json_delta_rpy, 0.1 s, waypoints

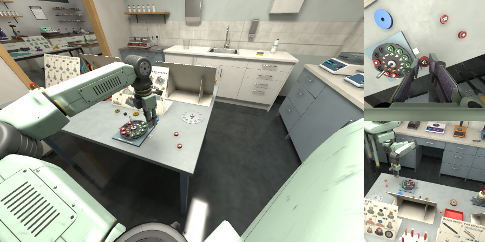R 667 -170 122, -1 0 -100, -98 -21 1, 22. Base. Head -34 40. Camera 226 -48 492, 63 -43 -64, -56 -83 0

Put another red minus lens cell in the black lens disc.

{"arm": {"position": {"x": 39.8, "y": -2.7, "z": 11.3}, "rotation": {"roll": -0.1, "pitch": -0.4, "yaw": 36.0}, "grip": 0.00}, "base": {"forward": 0.5, "left": 0.2, "turn_left": 0.0}, "head": {"pan": 0.5, "tilt": -0.1}}
